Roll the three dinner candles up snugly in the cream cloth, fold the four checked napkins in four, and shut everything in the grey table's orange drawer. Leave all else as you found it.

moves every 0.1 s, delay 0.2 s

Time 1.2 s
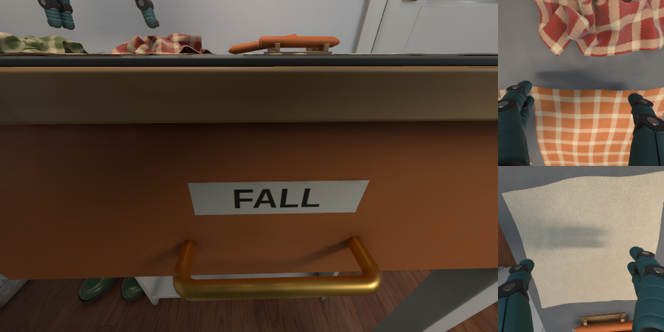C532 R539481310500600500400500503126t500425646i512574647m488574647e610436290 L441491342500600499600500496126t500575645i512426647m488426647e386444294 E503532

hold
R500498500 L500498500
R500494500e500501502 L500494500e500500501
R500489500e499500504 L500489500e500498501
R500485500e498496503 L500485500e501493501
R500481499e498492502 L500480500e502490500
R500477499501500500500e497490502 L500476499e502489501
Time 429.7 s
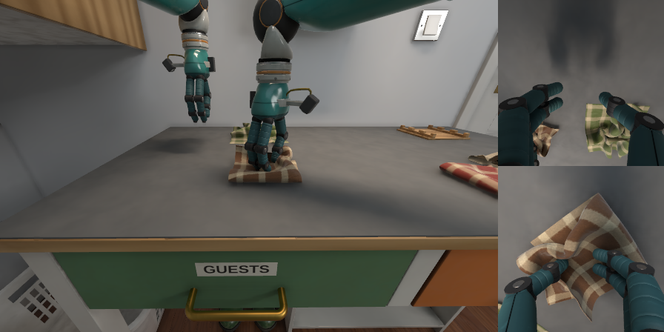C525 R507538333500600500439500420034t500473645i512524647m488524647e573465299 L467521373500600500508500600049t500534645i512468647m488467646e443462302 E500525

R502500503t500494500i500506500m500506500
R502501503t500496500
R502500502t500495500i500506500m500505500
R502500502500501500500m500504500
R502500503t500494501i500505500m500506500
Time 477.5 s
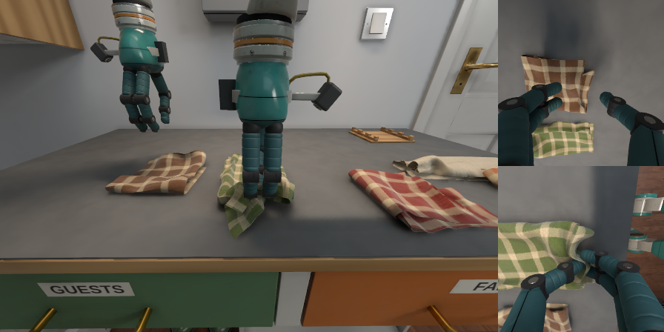C525 R502529305500600499501499400000t500495642i512507644m488508645e575451303 L452514345500600500503500600052t500535646i512466647m488466646e398450293 E500525

hold
hold
hold
hold
hold
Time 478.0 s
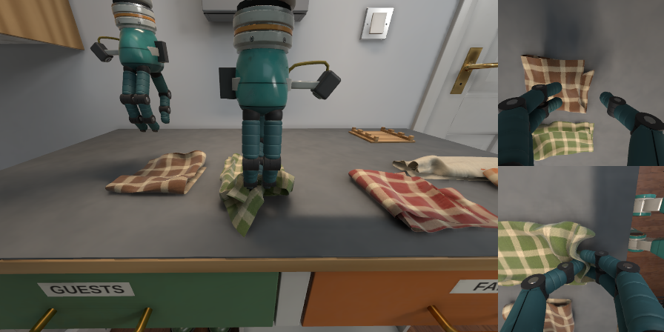C525 R502527306500600499501499400000t500495642i512507644m488508645e575450303 L452514345500600500503500600052t500535646i512466647m488466646e398450293 E500525

hold
R500496504499500500500
R500490508498500500500
R500486511498500500500
R499485512498500500500
R499487513497500500500
R500489514497500500500
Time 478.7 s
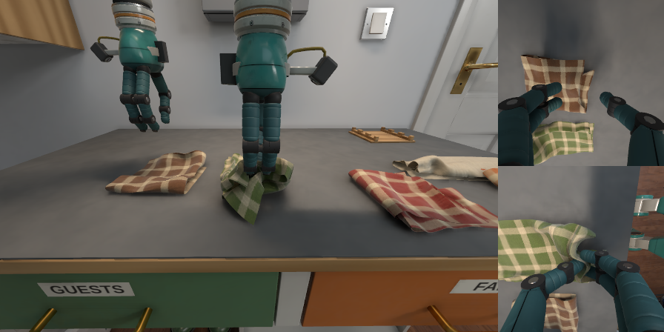C525 R502522310500600496501496400000t500495642i512507644m488508645e576449303 L452514345500600500503500600052t500535646i512466647m488466646e398450293 E500525

R500491515497500500500
R500493515497500500500
R500495515496500500500
R500496516495500500500
R501498517495500500500e492501502
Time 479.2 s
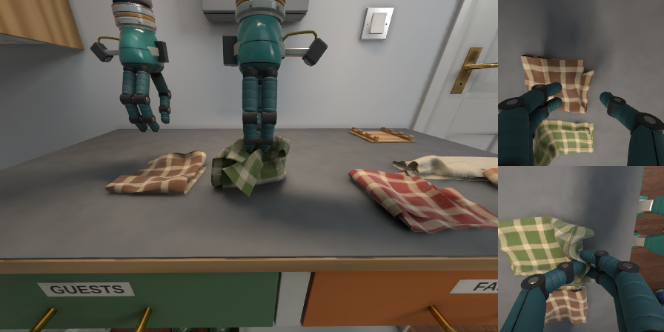C525 R501517318500600490501490400000t500495642i512507644m488508645e574448303 L452514345500600500503500600052t500535646i512466647m488466646e398450293 E500525

R501499518495500500500
R500502519495500500500
R500505519494500500500
R500507517494500500500
R500507515496500500500
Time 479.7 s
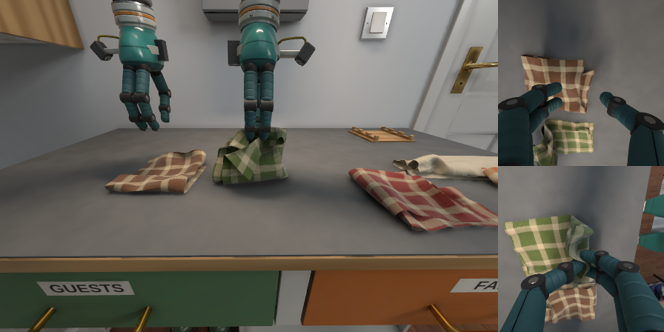C525 R502516327500598480501480402000t500495642i512507644m488508645e569450305 L453513345500600500503500600052t500535646i512466647m488466646e398450293 E500525

R500504509498500500500
hold
hold
hold
hold
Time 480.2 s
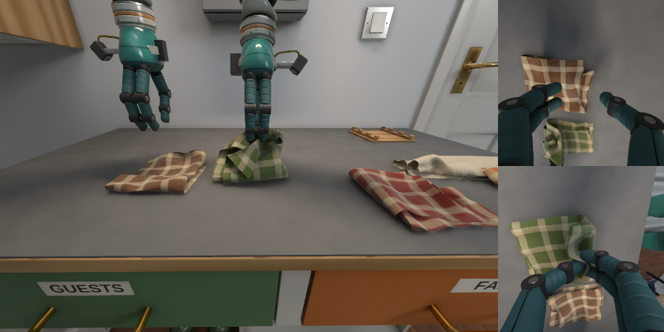C525 R501518332500597474501474403000t500495642i512507644m488508645e564454306 L452514345500600500503500600052t500535646i512466647m488466646e398450293 E500525

hold
hold
R500503505499499500500
R500507509497499500500
R500510511496499500500
R500510513497499500500
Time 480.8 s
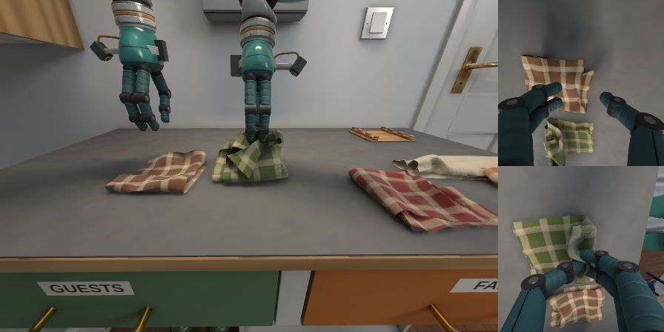C525 R502519333500597474501474403000t500495642i512507644m488508645e563454306 L452514345500600500503500600052t500535646i512466647m488466646e398450293 E500525

R500510513497499500500
R500510511
R500511510498500500500
R500511509
R499511508
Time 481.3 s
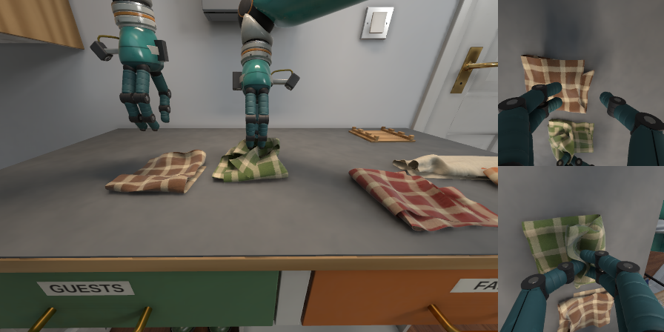C525 R501524340500595468503468405000t500495642i512507644m488508645e555460306 L452514345500600500503500600052t500535646i512466647m488466646e398450293 E500525

R499510508500500499500
R500509506
R500507504
R501506505505500500500
R500506505509500500500e516493501
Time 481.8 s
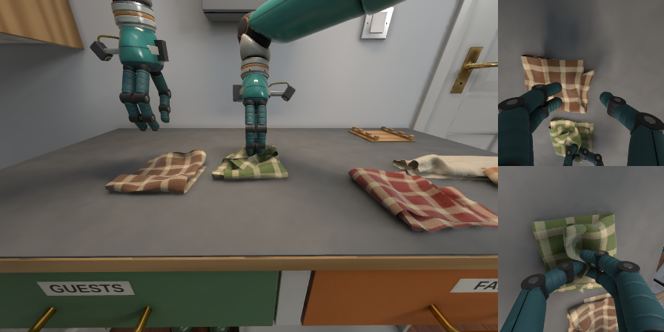C525 R501530344501594466502466406000t500495642i512507644m488508645e548464305 L452514345500600500503500600052t500535646i512466647m488466646e398450293 E500525

R501505502513500500500e526488502
R500504500516500501500e530487502
R500503502516500501500t500510495i500491496m500490496
R500502504516500501500t500497501i500501500m500500499
R500501504514500500500t500487504i500510502m500509502
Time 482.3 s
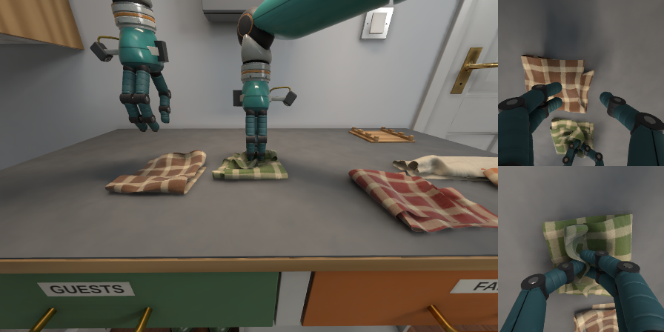C525 R501533346500599487503487401000t500495642i512507644m488508645e557461306 L452514345500600500503500600052t500535646i512466647m488466646e398450293 E500525

R499499503511500500500i500509502m500508502
R499499502507500500500t500485503i500513502m500512502
R500500502504500500500t500494501i500505501m500505501
R500500503t500493500i500508500m500508500
R501500504t500497500i500503500m500504500
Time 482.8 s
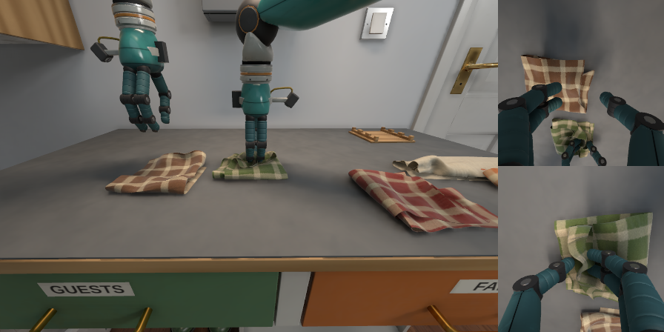C525 R501533348500600508503508400020t500481646i512518647m488517647e564457306 L452514345500600500503500600052t500535646i512466647m488466646e398450293 E500525

R500500504t500493500i500507500m500507500
R500500503t500497500i500503500m500504500
R500500503t500494500i500507500m500507500
R500500503t500497500i500503500m500504500
R500500503t500493500i500507500m500507500
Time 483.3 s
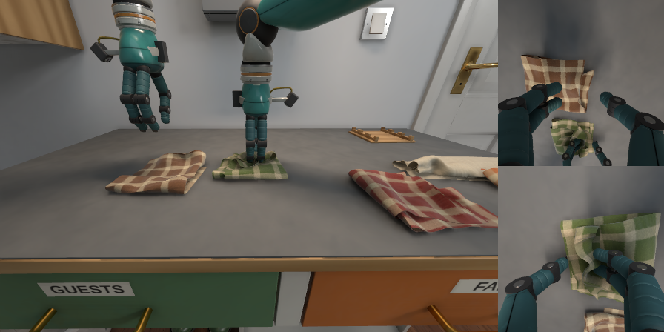C525 R501533350500600509503509400033t500474646i512524647m488524647e564457306 L452514345500600500503500600052t500535646i512466647m488466646e398450293 E500525

R500500503
R500500502
hold
hold
hold
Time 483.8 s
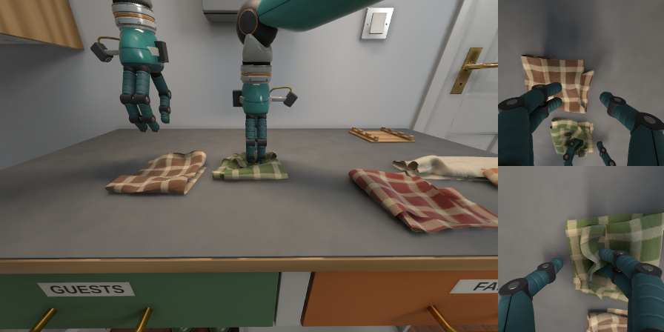C525 R501533351500600508503508400048t500466646i512532647m488532647e563458306 L452514345500600500503500600052t500535646i512466647m488466646e398450293 E500525

R500497499t500503500i500498500m500499500
R500495497t500507498i500495499m500495499
R500493496t500503500i500498500m500498500
R500492494t500506499i500494499m500494499
R501491493t500504500i500496500m500496500
R501491493499499500500t500504500i500495500e504490499
R502490493498497500500t500500501i500500501m500500501
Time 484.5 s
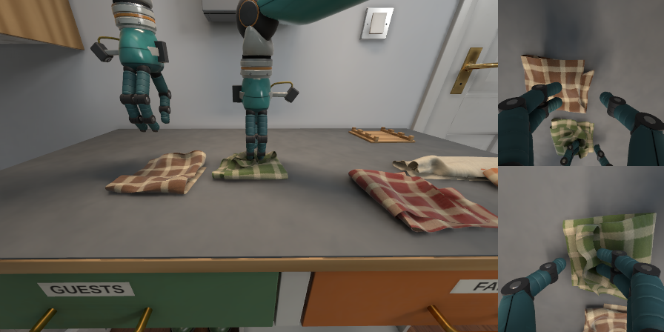C525 R501530349500600509503509400040t500471645i512529646m488528646e564456306 L452514345500600500503500600052t500535646i512466647m488466646e398450293 E500525

R502490491497495500500t500509498i500493499m500494499
R502490491497495500500t500501500i500498500m500498500
R503492491497495500500t500505499i500495499m500496499
R503493492498495500500t500501502i500498501m500499501
R503493492498494500500t500503501i500496501m500497501
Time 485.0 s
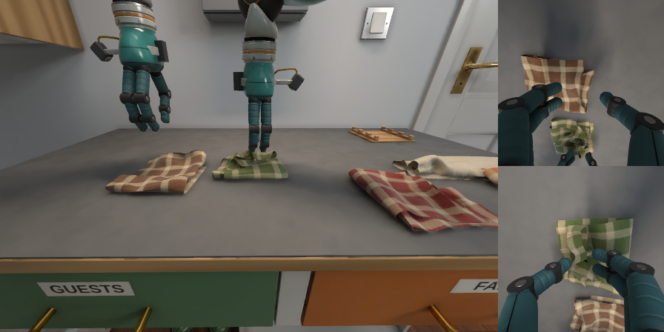C525 R502525345500600505509505401026t500479644i512522646m488523646e567452305 L452514345500600500503500600052t500535646i512466647m488466646e398450293 E500525

R502493492498493500500m500497501
R503494492498493499500t500503499i500498499m500498499
R502496493498494499500t500511496i500492497m500492497
R502497495499495500500t500500501i500499500m500498500
Rt500497501
